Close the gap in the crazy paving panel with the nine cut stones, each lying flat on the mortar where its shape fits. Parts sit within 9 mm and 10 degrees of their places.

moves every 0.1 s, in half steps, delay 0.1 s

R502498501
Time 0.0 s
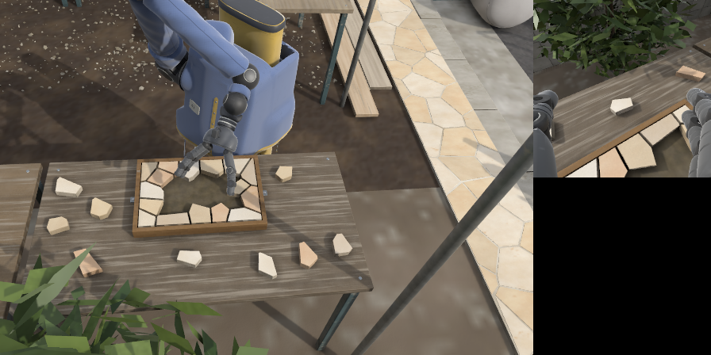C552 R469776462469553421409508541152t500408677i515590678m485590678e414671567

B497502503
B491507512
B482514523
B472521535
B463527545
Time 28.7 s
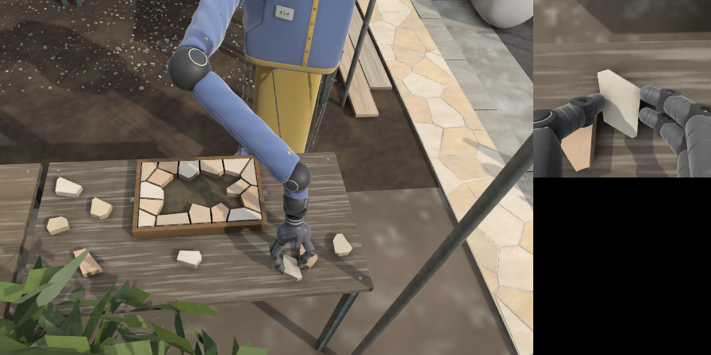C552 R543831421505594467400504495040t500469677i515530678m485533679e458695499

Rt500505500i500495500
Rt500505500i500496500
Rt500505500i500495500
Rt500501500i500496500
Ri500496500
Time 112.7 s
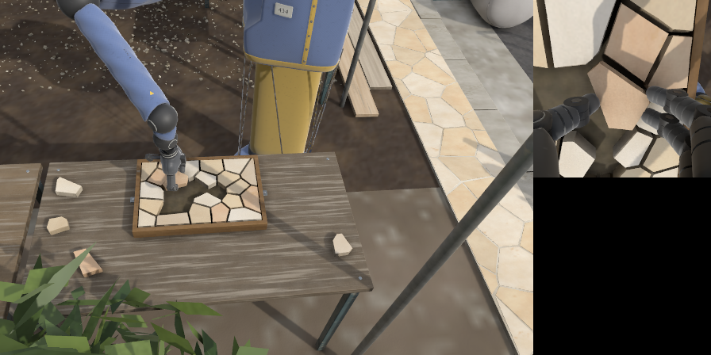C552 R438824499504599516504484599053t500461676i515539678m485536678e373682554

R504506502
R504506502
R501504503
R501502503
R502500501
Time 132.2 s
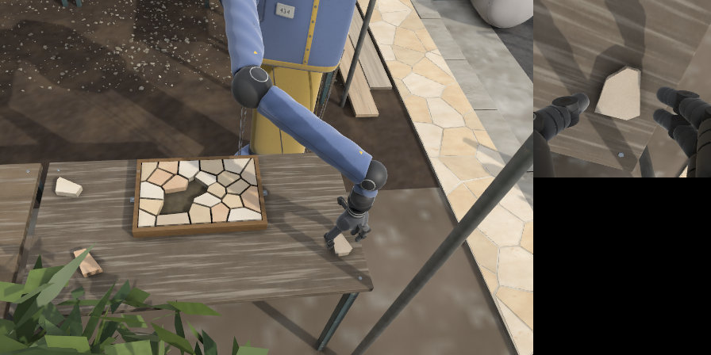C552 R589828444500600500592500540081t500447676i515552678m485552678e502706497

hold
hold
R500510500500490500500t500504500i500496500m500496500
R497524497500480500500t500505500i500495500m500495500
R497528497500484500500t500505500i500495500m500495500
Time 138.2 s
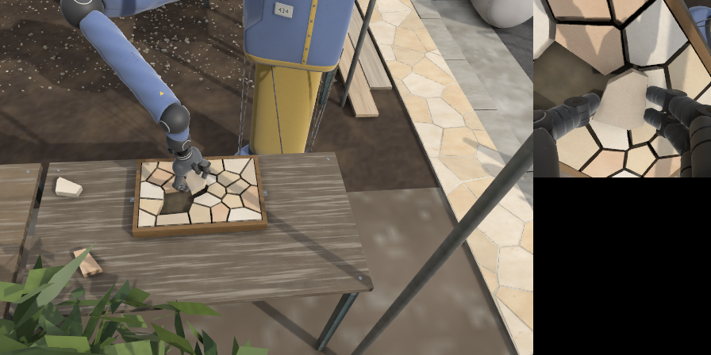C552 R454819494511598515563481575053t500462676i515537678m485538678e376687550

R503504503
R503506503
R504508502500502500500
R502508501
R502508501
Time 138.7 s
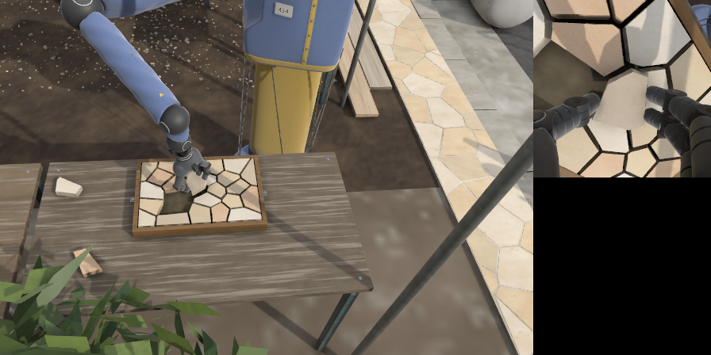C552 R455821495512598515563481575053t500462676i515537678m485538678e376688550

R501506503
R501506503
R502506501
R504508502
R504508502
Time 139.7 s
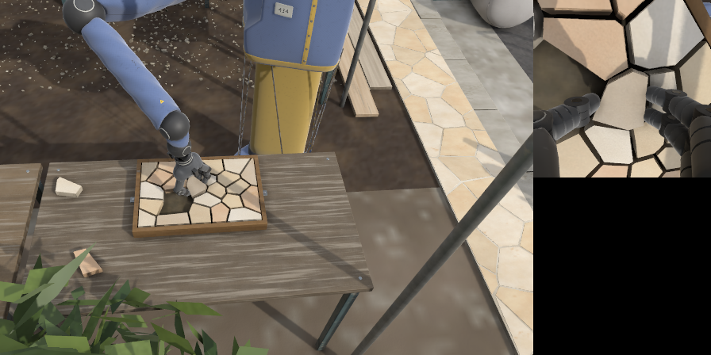C552 R455827494512598515564481575053t500462676i515537678m485538678e376691549

R501502503m500483496
R502502501e502498496
R502496501e498502499
hold
hold
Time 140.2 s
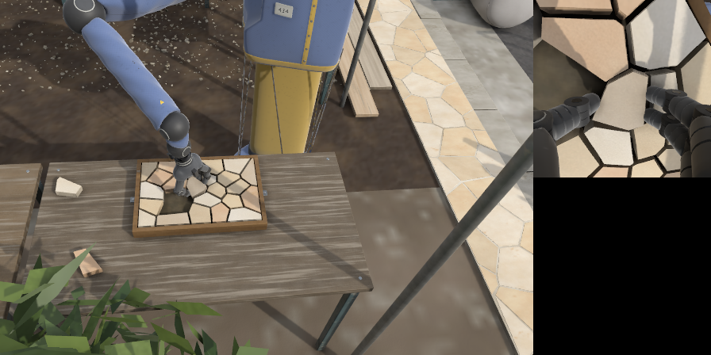C552 R455827494512598515564481575053t500462676i515537678m485538678e376691549

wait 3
Rt500517496i500488498m500485497
Rt500507499i500495499m500494499
Rt500499500i500501500m500501500
Rt500498500i500502500m500502500
Rt500498500i500503500m500503500
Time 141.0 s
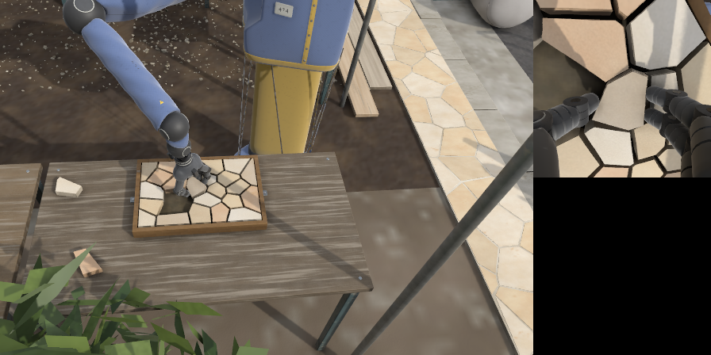C552 R454827494512598515564481575056t500460677i515538678m485540678e376692549

Rt500495500i500505500m500504500
hold
hold
hold
hold
R499474502t500494500i500507500m500506500
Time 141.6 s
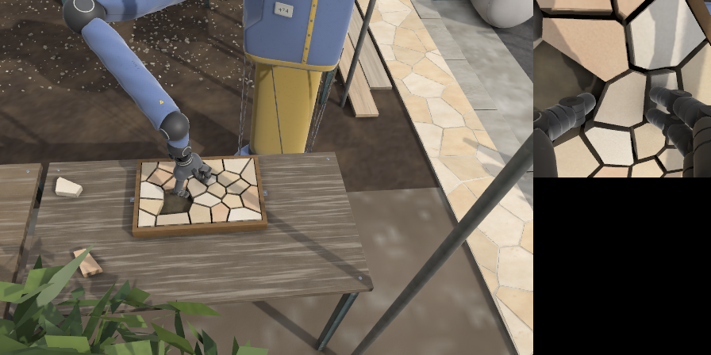C552 R454827494512598515564481575065t500455677i515543678m485543678e376692549

R493452501499498502500
R464448502493496506500t500495500m500505500
R433462504484494513500
R418472504476492516500
R424482504472492519500e460482563
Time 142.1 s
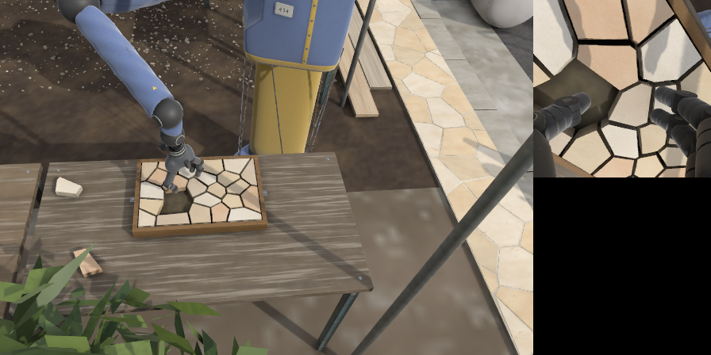C552 R444818494506600507562491578077t500449677i515549678m485549678e371687556

R431486503470494520500
R436490503467494521500
R433492504467494521500
R430494505467494521500
R419494506469494521500
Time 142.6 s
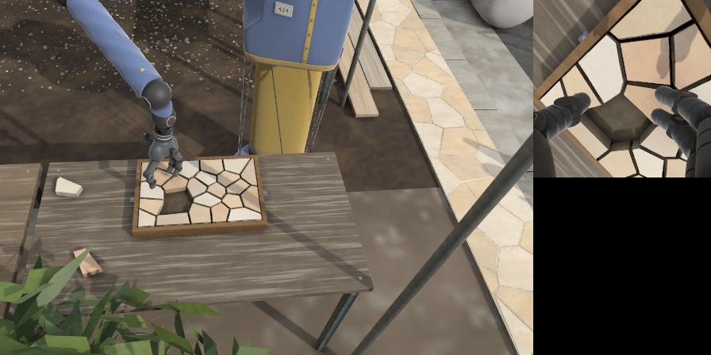C552 R425816494490597479556523580077t500449677i515550678m485549678e361685573

R411494505472492519500e459516594
R399496502481492518500
R395496500492492514500
R394496498499492513500
R394498498503492512500e483520565
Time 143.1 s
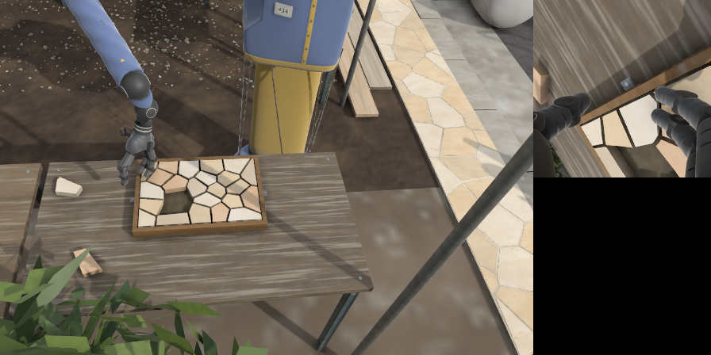C552 R400815493479590463546543578077t500449677i515550678m485549678e352689595

R394500498510494511500e491518542
R393502500518494508500e495508517
R399502496526496505500e505496485
R403502493533496504500e512490453
R407504492538496503500e519486430
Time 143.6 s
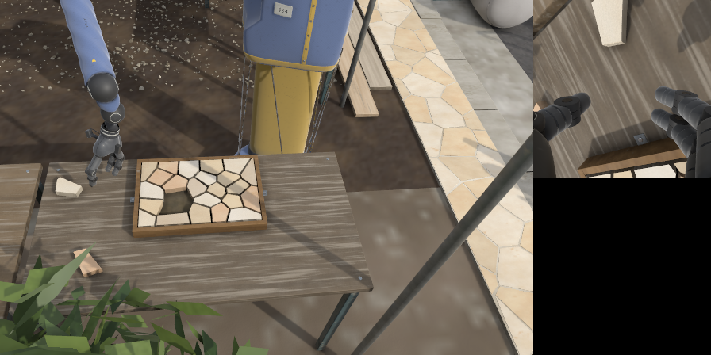C552 R372816493475594476538533587077t500449677i515550678m485549678e350691603

R411506494537498505500e525486417
R407510494534498506500e528494416
R404516495531496509500e531498413
R416522498524496510500e527512429
R435526500514496508500e520516450
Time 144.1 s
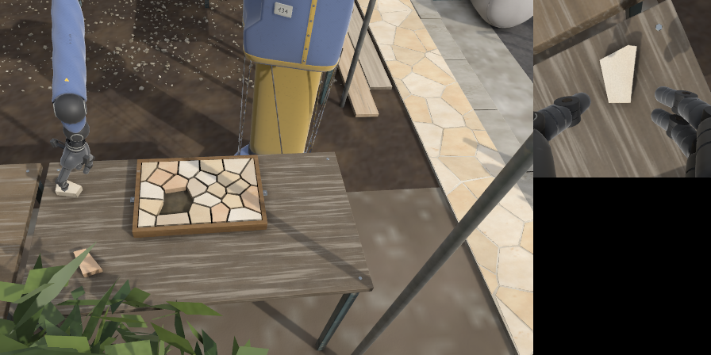C552 R346820492472596503534507594077t500449677i515550678m485549678e355688585

R462528503506496507500
R484526502
R500512500
hold
R504496502
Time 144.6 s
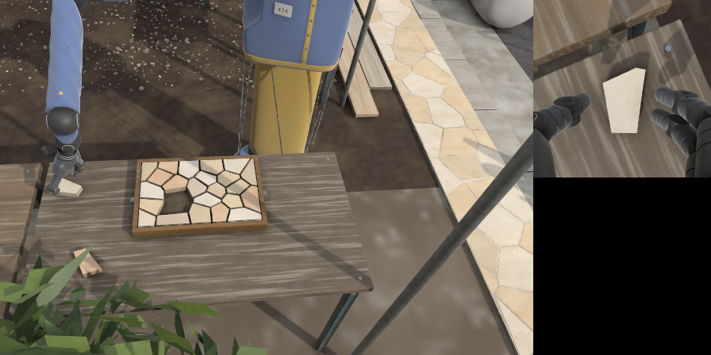C552 R339827491468595507532504595077t500449677i515550678m485549678e358691579

hold
hold
hold
R501516503500502500500t500505500i500495500m500495500
R501534503
R501538503500502500500t500505500i500495500m500495500
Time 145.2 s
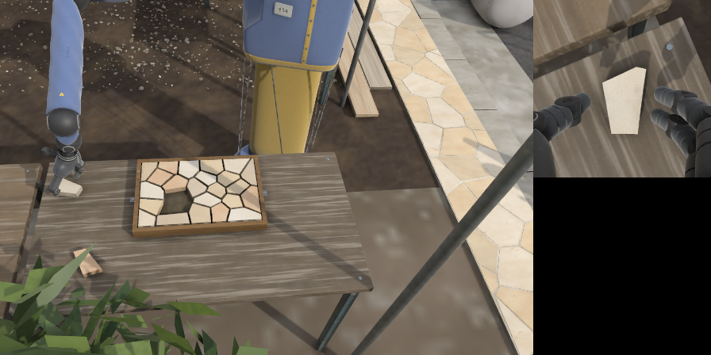C552 R339829491468595507532504595073t500451677i515547678m485547678e358691579

R502528501t500505500i500495500m500495500
R504514502t500505500i500495500m500495500
R503504503t500505500i500495500m500495500
Rt500505500i500495500m500495500
Rt500505500i500495500m500495500
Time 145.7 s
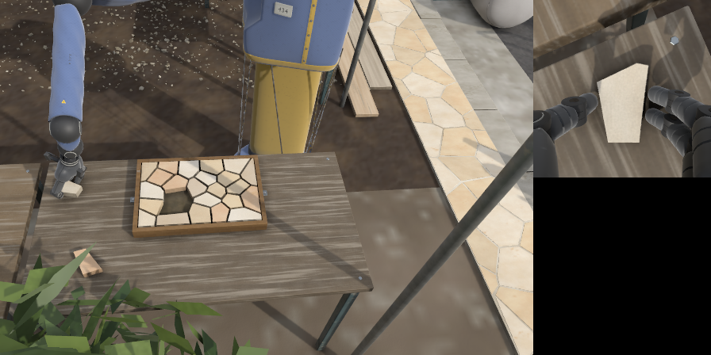C552 R339835492469595508533503594059t500459677i515540678m485541678e359694576

Rt500505500i500495500m500495500
Rt500501500i500495500
Rt500499500i500499500
Rm500495500
hold
Rt500504499i500497499m500498500
Rt500512497i500491498m500492499
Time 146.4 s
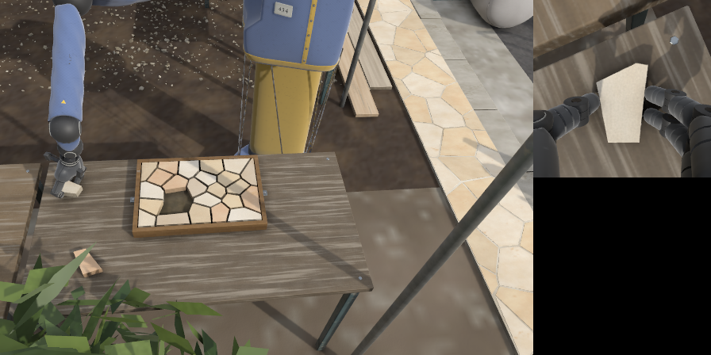C552 R339835492469595508533503594054t500461677i515537678m485539678e359695576

Rt500519495i500486496m500487497
Rt500519495i500483496m500485497
Rt500519495i500482496
R504494502
R506474501497504501500i500482496
R513454499496510500500
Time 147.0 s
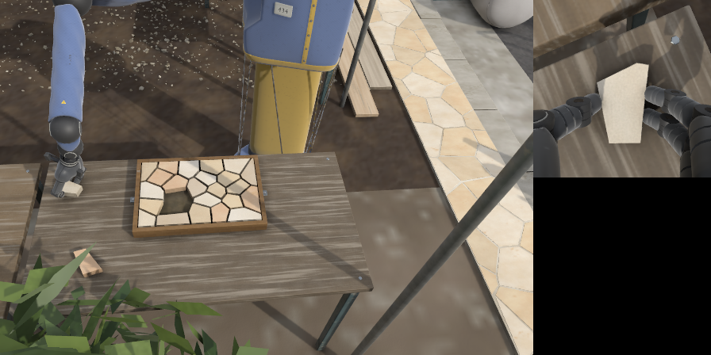C552 R339835492469595508533503594048t500464676i515536678m485535677e359695576

R527446499494518498500
R541452500493528497500
R548462499491536496500
R549470497491538496500
R547478497493538495500e506496487
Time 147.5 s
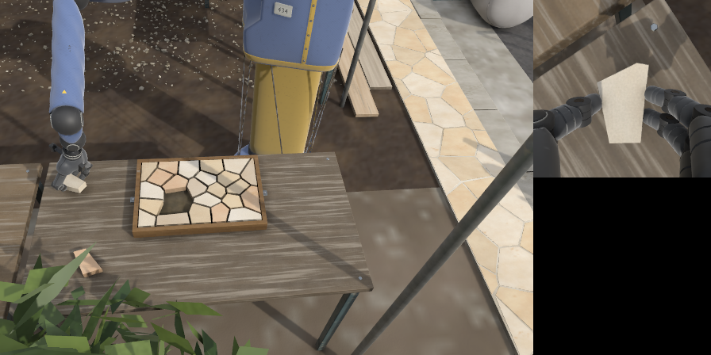C552 R345825491471595508548507588048t500465676i515536678m485535677e358692579

R549478497493538495500
R552480496493538495500
R550484500493538495500
R551484498493538495500
R550486500495538496500
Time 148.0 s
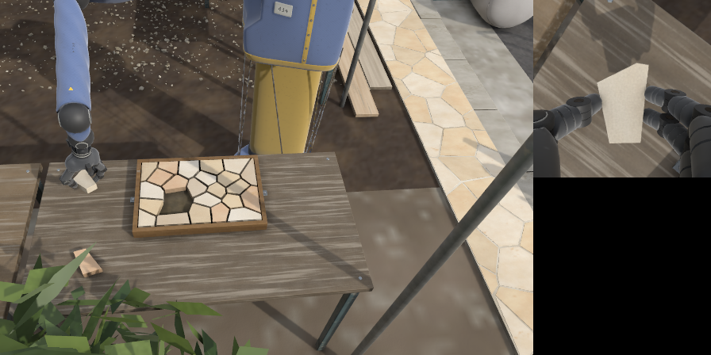C552 R357821490478597510575511566048t500465676i515536678m485535677e358691578

R549486497494538498500e506500485
R549488497495538496500
R551486498495538496500
R551488498495538496500
R551490498497538497500
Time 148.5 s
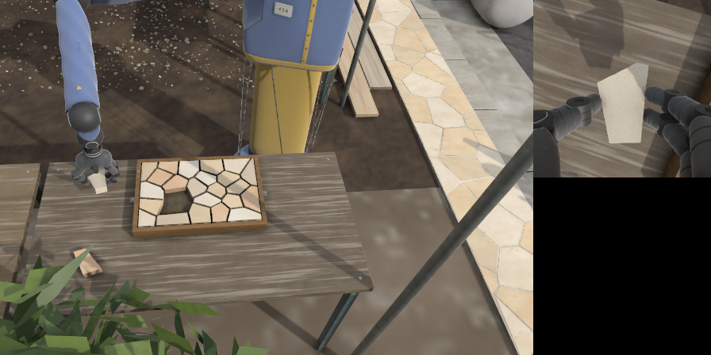C552 R371818489485598511594510532048t500465676i515536678m485535677e359691576

R551490498497538497500
R549488497497538497500
R549488497499538497500
R548490499500538496500
R551492498500538496500
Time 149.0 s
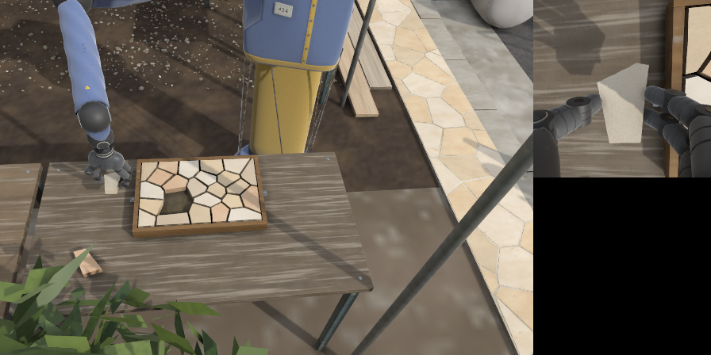C552 R384817489492599512600509498048t500465676i515536678m485535677e360693573

R550494500500540496500
R551492498501538498500e515454470
R549492497501538498500e520444465
R552488496501540498500e517454470
R553490499502540496500e514482478
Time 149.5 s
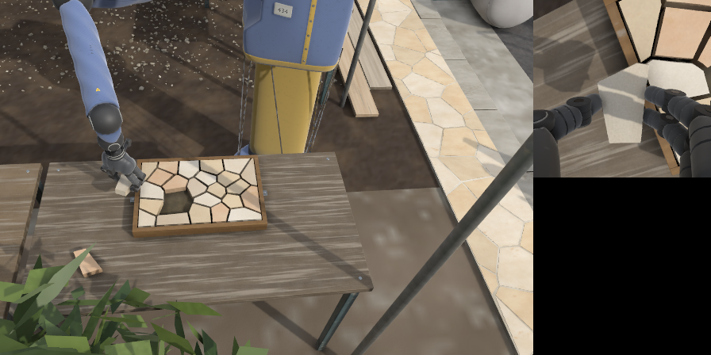C552 R397816487499599514593506464048t500465676i515536678m485535677e363688568

R548494499503540497500
R548494499503540497500
R548494499503538497500
R551494498503538497500
R551494498503538497500
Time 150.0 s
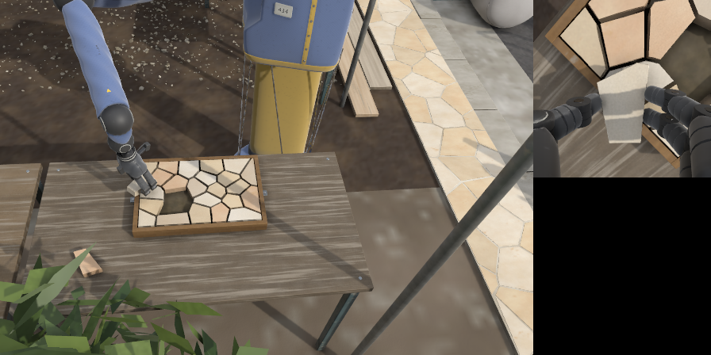C552 R408816487505599516576506436048t500465676i515536678m485535677e365687565

R552494496505538498500
R551496498505538498500e509508484
R551496498505538498500
R548496499507538499500
R548496499507538499500
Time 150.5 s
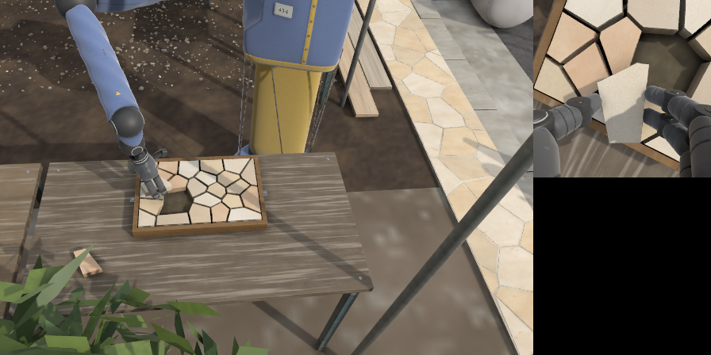C552 R421816486512598517550509414048t500465676i515536678m485535677e367690561

R549498497507538499500
R551498498507538499500
R548500499507536499500
R542500499507532499500
R535502500507526499500
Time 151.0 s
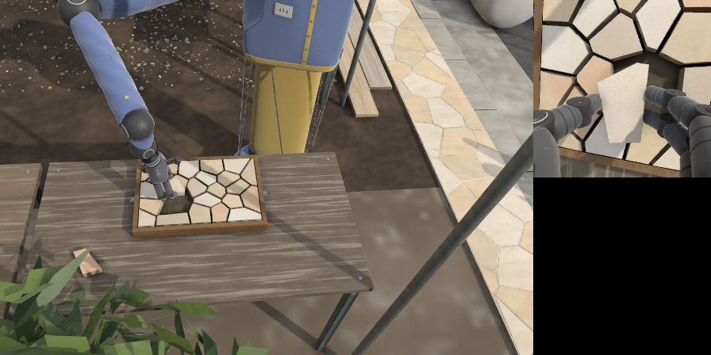C552 R435816485519596518515515402048t500465676i515536678m485535677e369694558

R524504500504518500500e507508488
R514510502503510499500
R508506501
hold
R502494501
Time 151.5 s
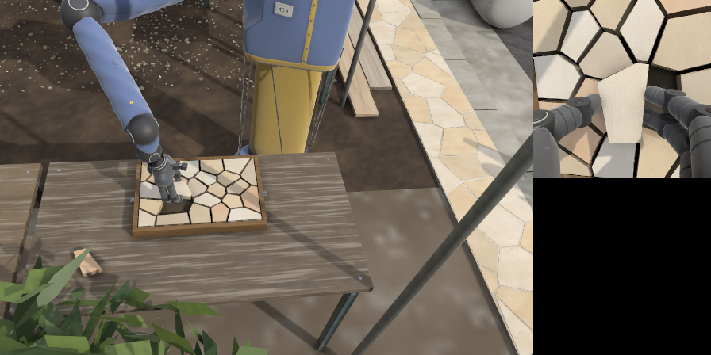C552 R440819485522596519501519402048t500465676i515536678m485535677e371697556

hold
hold
R502498501500502500500
R502502501
R501504503
R501506503
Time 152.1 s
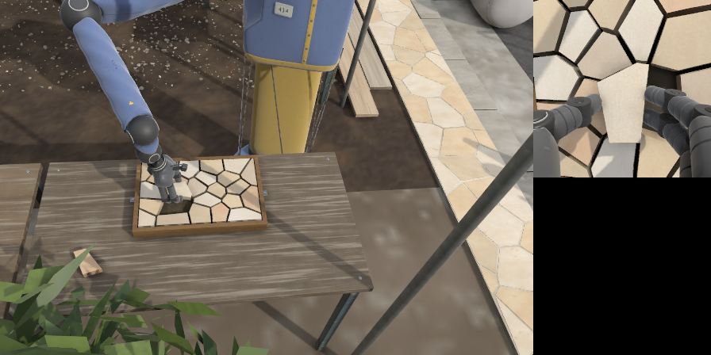C552 R440820485523596519500519402048t500465676i515536678m485535677e371697556

R501506503
R502508501
R502508501
R502508501
R501506503
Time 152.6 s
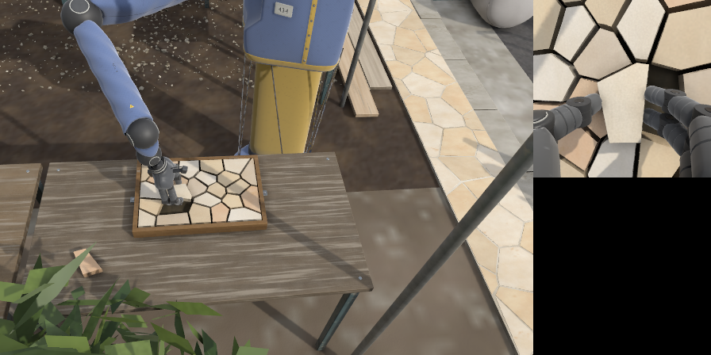C552 R440823485523596519500519402048t500465676i515536678m485535677e371699556

R501506503
R502506501
R502506501
R502504501
R502502501
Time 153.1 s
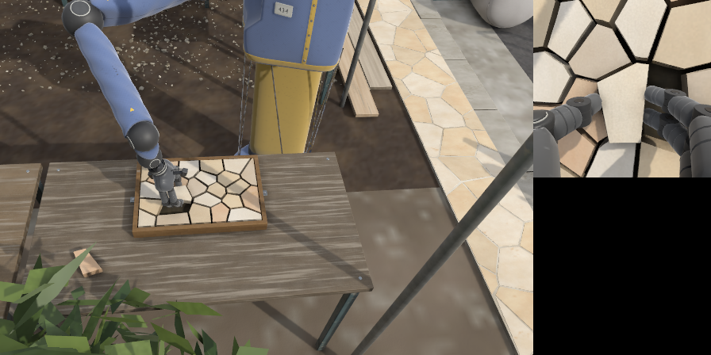C552 R440826485523596519500519402048t500465676i515536678m485535677e372700555

R504500502
R503500503
R501500503
R501500503
R502500501
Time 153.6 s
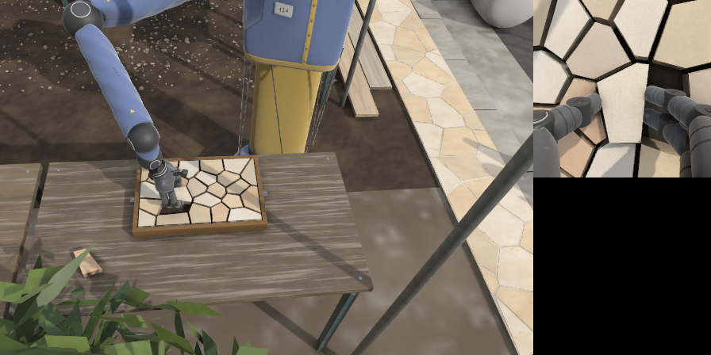C552 R440827485523596519500519402048t500465676i515536678m485535677e372701555

R504500502
hold
R502496501
hold
hold
hold
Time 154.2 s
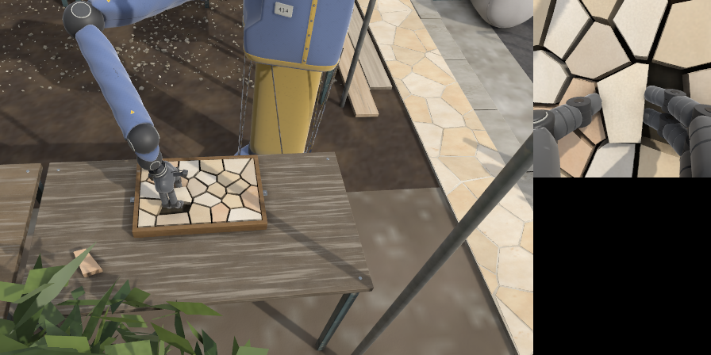C552 R440827485523595519500520402048t500465676i515536678m485535677e372701555

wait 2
Rt500509498i500490498m500494499
R503496503t500500501i500499500m500499500
Rt500499500i500501500m500501500
Rt500498500i500503500m500503500
Rt500497500i500504500m500504500
Rt500495500i500504500m500504500
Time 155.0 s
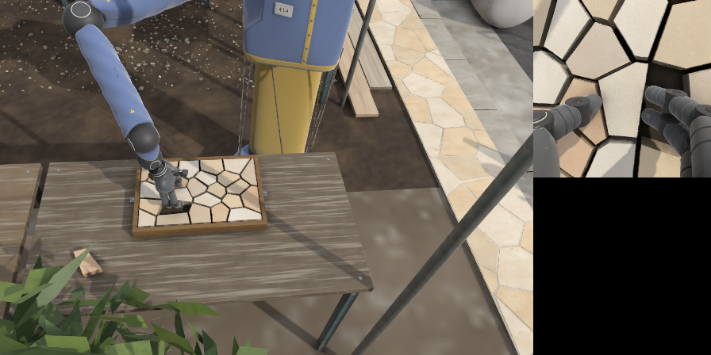C552 R440827485523596519500519402052t500463676i515538678m485537677e372701555

R502498501t500495500m500503500
hold
Rm500502501
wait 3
R501472503t500494500i500506500m500505500
R500448500499498502500
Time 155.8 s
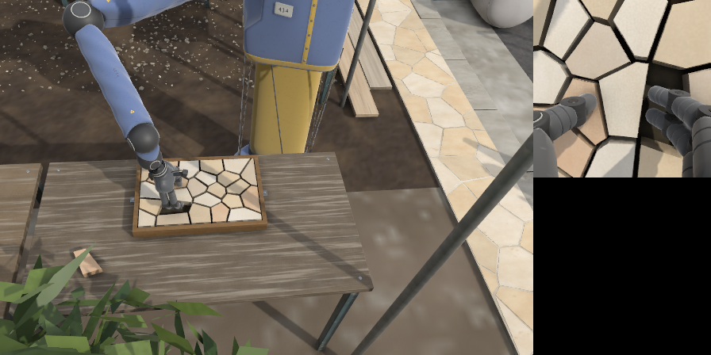C552 R440827485523596519500519402061t500457676i515541678m485542678e372701555

R491444490492488503500t500496500
R484458482482480505500
R481474479476478511500
R481482479472478514500
R483488484471480516500e485484524
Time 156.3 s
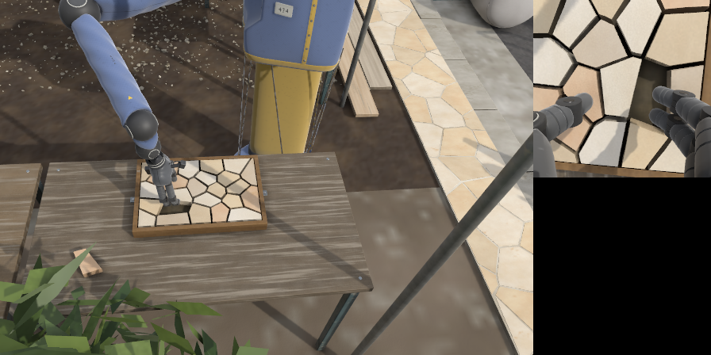C552 R437817481517598510511508401072t500452676i515547678m485547678e369696559

R485490485468482519500
R487490485467482521500
R486490487470484520500
R486492487470484520500
R486494487471482522500
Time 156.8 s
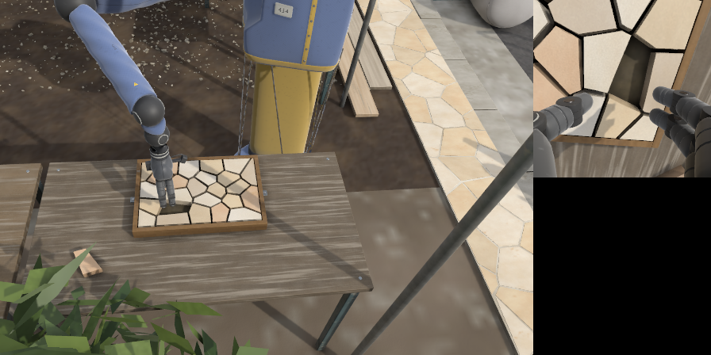C552 R432815476501599485528485405072t500452676i515547678m485547678e365693565

R485494485473482523500
R482494481474480524500
R479494478481476524500e492502509
R473494473485474524500e495496507
R469492467493470521500
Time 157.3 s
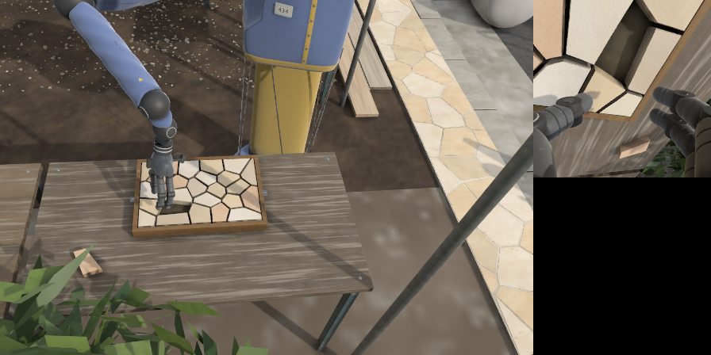C552 R426814470487592462549473417072t500452676i515547678m485547678e363694569

R465494465500466520500
R464494463505466519500
R464494463505466519500
R465494461505466519500
R466494463505466519500
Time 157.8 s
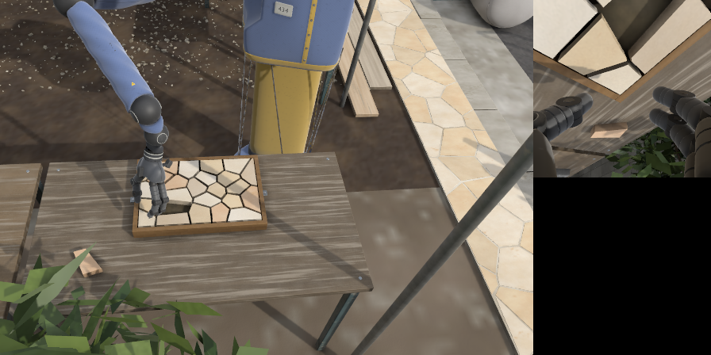C552 R418814462484589458573482434072t500452676i515547678m485547678e363692569

R466496463505466518500e506488487
R466496463505466518500e506490487
R464496463505466519500e506492485
R464498463505466519500e507496483
R464500463506466520500
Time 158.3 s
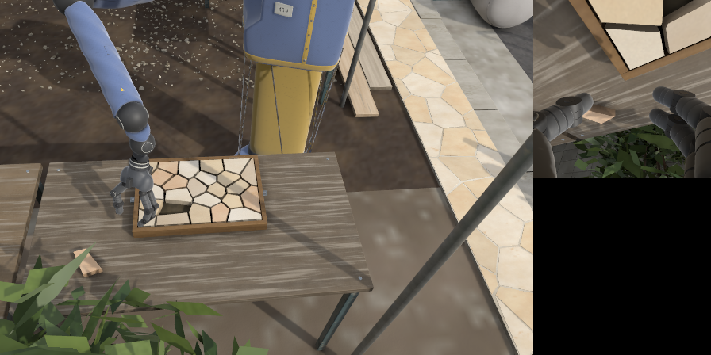C552 R407813450482588457593500462072t500452676i515547678m485547678e364689566

R464500463506466520500
R464498463505466519500
R466500463505468518500
R464500463506468520500
R464502463506466520500
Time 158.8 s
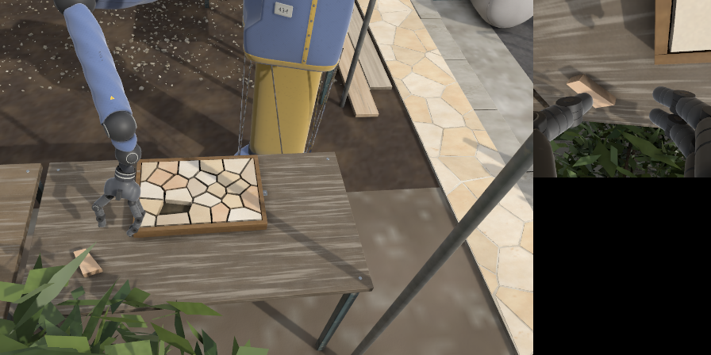C552 R398814441481588456598516490072t500452676i515547678m485547678e367687562

R467502462511466516500e521494466
R468502464517468512500e527492462
R470502468524472506500e531512454
R473504471529474499500e537524451
R475502472530476496500e548516436
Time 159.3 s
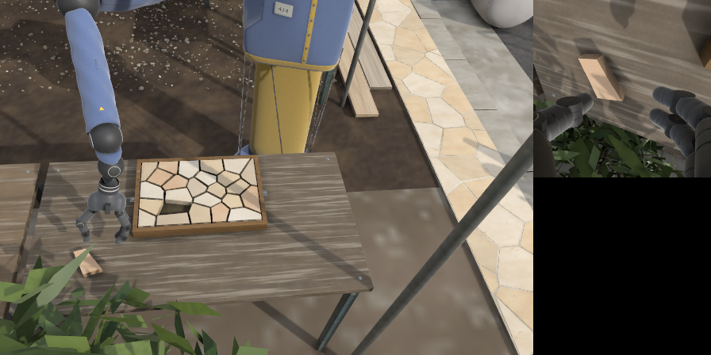C552 R388816430482591462593528524072t500452676i515547678m485547678e373686554

R476504474531478494500e561512424
R477500473530478491500e574506414
R477512477530476491500e588524407
R476506474527476494500
R478510475524476495500
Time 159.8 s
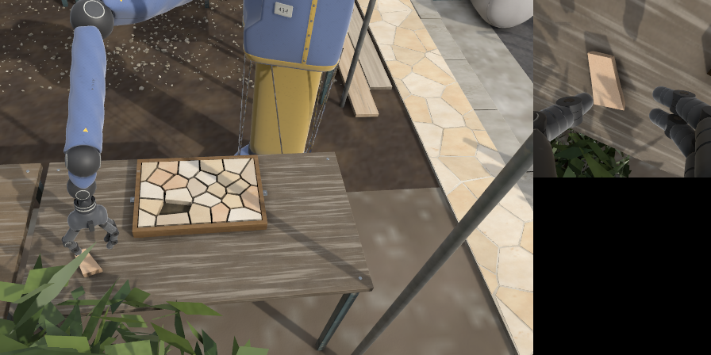C552 R381819423495599486586511550072t500452676i515547678m485547678e388688536

R478514475517478496500
R479522478512478497500
R485524485506482501500e602594435
R495528491501488503500e577586457
R499522502501496503500e549554478
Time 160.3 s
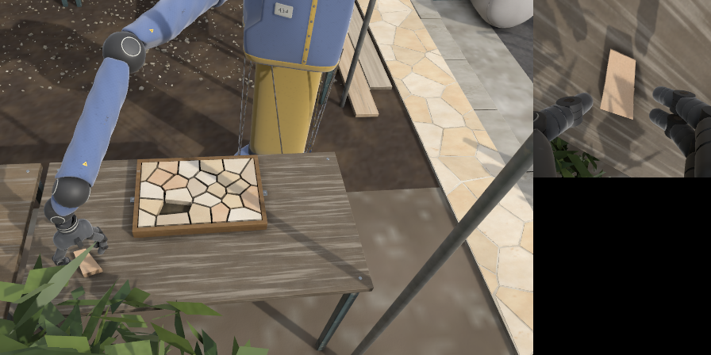C552 R376823417501600500575499566072t500452676i515547678m485547678e412702517

R501510507e532534486
hold
hold
R504500506t500501500i500499500m500499500
R505512504t500505500i500495500m500495500
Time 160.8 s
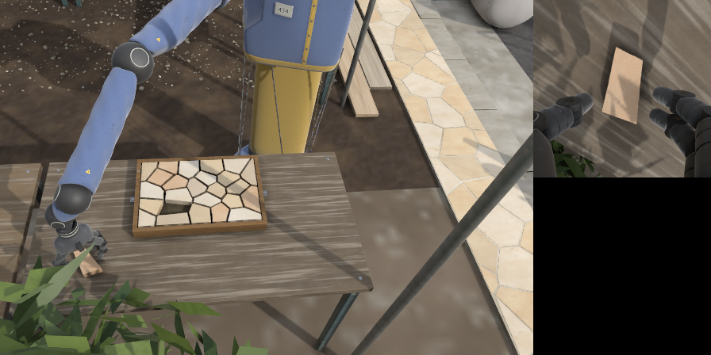C552 R375827416500600501573499569072t500452676i515547678m485547678e416706515

R505522504
R505524504t500505500i500495500m500495500
R505516504t500505500i500495500m500495500
R505508509t500505500i500495500m500495500
R502500510t500505500i500495500m500495500
